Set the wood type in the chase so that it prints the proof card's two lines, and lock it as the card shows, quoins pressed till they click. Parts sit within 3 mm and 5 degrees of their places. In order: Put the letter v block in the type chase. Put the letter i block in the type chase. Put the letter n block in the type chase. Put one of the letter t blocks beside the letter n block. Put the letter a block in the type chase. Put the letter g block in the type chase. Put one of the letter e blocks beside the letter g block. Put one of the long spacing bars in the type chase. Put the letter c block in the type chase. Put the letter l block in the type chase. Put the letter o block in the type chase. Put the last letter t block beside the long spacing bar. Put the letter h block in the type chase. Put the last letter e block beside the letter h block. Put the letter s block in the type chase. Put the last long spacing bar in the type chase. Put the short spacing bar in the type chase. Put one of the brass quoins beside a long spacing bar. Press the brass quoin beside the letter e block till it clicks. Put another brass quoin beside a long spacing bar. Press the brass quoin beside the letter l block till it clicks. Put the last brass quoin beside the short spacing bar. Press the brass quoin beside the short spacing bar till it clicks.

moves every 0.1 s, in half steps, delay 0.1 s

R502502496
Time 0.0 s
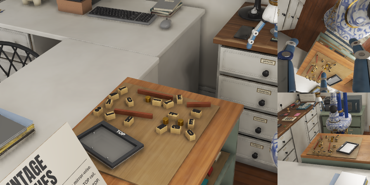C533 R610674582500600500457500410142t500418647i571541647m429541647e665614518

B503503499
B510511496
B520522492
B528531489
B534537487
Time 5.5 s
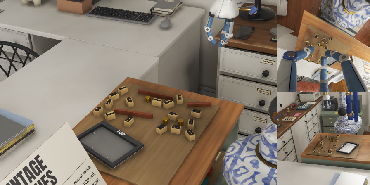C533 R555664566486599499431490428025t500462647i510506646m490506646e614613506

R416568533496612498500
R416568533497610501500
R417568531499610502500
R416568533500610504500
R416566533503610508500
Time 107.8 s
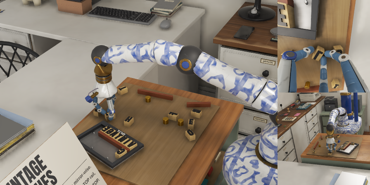C533 R459740583498600505460494591024t500462646i510505646m490505647e535670549

hold
hold
Rt500510500
hold
Rt500507500
Rt500504500
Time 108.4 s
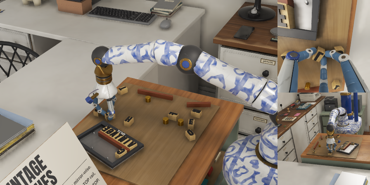C533 R459740583498600505460494591019t500470647i510506646m490506647e535669549

Rt500505500i501500501m499500500
Rt500506499
Rt500507498m499499499
Ri501497500
Rt500505497i500496499m500497499
Rt500504497i500494498m500495499
hold
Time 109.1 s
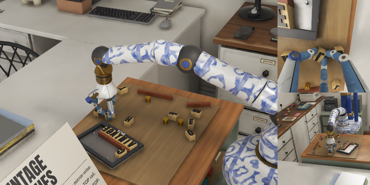C533 R459740583498600505460494591019t500473646i511507647m490507646e535669549

hold
R500490500
R500476500
R500464500
R502460496
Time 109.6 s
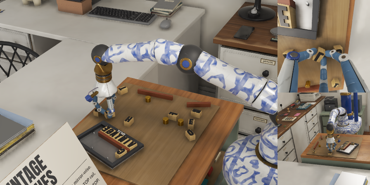C533 R459736583498600505460494591019t500471646i511505646m490506646e535668549

R503470475498496499500
R502480448500490500500
R503492419500482500500e517438473
R504498398500478500500e518438467
R505500387498478499500
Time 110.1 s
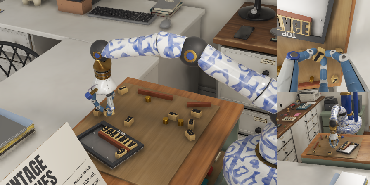C533 R459730569497600505451494587019t500471646i511505646m490506646e539655542

R506500385498476499500
R505502387498476499500
R506502390498476499500
R504506411500480500500
R503510437500486500500
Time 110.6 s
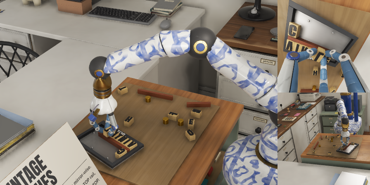C533 R461730539496600504433494574019t500471646i511505646m490506646e541645531

R502508468
hold
R500502500
hold
R500504500
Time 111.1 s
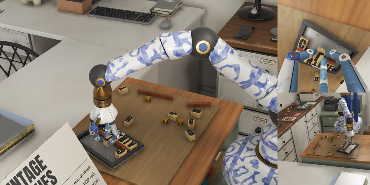C533 R461731532496600504430494571019t500471646i511505646m490506646e541645529

R501516498
R502528496
R502532496
R501528498
R502520501
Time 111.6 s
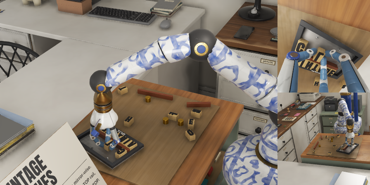C533 R462737532496600504430494571019t500471646i511505646m490506646e540647529

R502514501
R500508500
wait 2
Rt500491500i499501501m500501501
Rt500486500i499502501m501501502
Rt500483500
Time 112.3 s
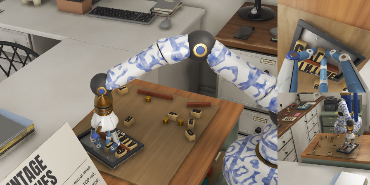C533 R462739532496600504430494571022t500467646i510506647m489506647e539647529

Rt500496500m501500500
Rt500504501i500499500
Rt500509501
Rm499500499
hold
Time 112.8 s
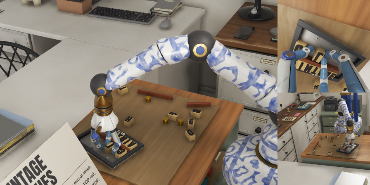C533 R462739532496600504430494571023t500464647i510506647m491506647e539647529

hold
R498498504481502484500t500501500
R497496507461502470500
R496498509455502468500
R502498501461500470500
